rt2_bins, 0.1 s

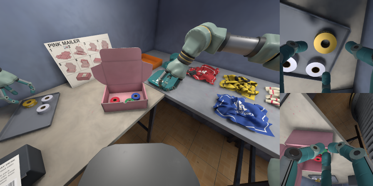R 480 -132 996, 6 35 -93, -93 37 8, 8, tips 0 -12 147, 10 6 147, -11 6 147. L 503 655 935, 6 6 -100, 31 95 8, 75, tips 0 46 146, 39 -23 147, -39 -23 146. Base. Camera 109 -1 1292, 74 -2 -67, -2 -100 0

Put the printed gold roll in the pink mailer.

0 128 128 128 128 128 128 240 128 128 128 128 128 128 128 128 128 128 128 119 128 128 128 120 128 128 128 128 128 128 128 128 128 128 128 128
